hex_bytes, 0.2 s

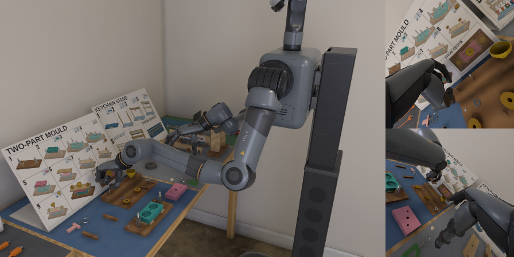R -44 539 1144, -29 96 -1, -96 -29 0, 96, tips 17 -13 122, 29 106 123, 6 107 125, -18 107 121. L -312 624 1009, -21 98 -6, 89 17 -42, 3, tips 17 -33 108, 25 -60 109, 6 -43 73, -13 -40 65. Camera 682, 0 36 93, 100 -1 0

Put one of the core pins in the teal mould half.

80180080080080080000080080080080080080080080080080080080081481084B800800800F34800800800800800800800800800800800800
